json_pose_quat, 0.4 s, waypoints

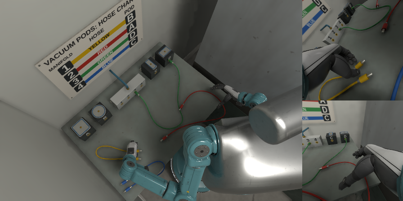R 323 14 131, -6 63 -77, 100 8 -1, 96, tips 15 -12 123, 21 106 124, 4 106 125. L 84 499 27, 0 -3 -100, -100 3 0, 26, tips 15 -26 124, 24 -67 125, 6 -67 125. Base. Camera -52 426 1181, 35 -4 -94, -10 -100 1
{"right": {"position": [0.323, 0.014, 0.131], "rotation": [0.252, -0.640, -0.690, -0.224], "gripper": 0.096, "thumb": [0.015, -0.012, 0.123], "index": [0.021, 0.106, 0.124], "middle": [0.004, 0.106, 0.125]}, "left": {"position": [0.084, 0.499, 0.027], "rotation": [0.012, 0.695, -0.719, 0.013], "gripper": 0.026, "thumb": [0.015, -0.026, 0.124], "index": [0.024, -0.067, 0.125], "middle": [0.006, -0.067, 0.125]}, "base": [0.000, 0.000, 0.000]}

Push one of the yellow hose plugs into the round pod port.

{"left": {"position": [0.084, 0.498, 0.012], "rotation": [0.011, 0.695, -0.719, 0.012], "thumb": [0.016, -0.026, 0.124]}}
